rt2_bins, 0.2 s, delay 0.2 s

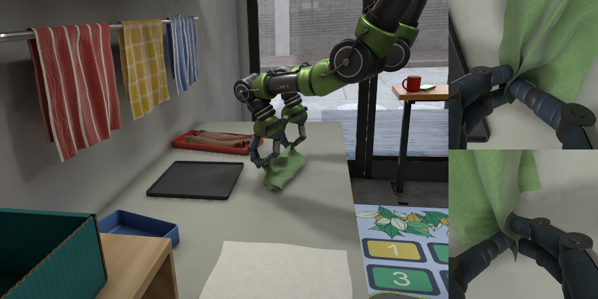R 517 -166 60, 23 -2 -97, 97 -5 23, 0, tips 0 -17 144, 12 -3 145, -12 0 145. L 531 47 69, 14 -1 -99, -99 6 -14, 0, tips 0 -4 143, 12 -17 146, -12 -16 146. Base. Camera 161 1120 515, 40 -85 -33, -91 -40 -6

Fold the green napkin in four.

0 136 130 146 128 115 135 255 128 128 128 128 128 128 128 128 128 128 131 139 128 115 136 255 128 128 128 128 128 128 128 128 128 128 128 128
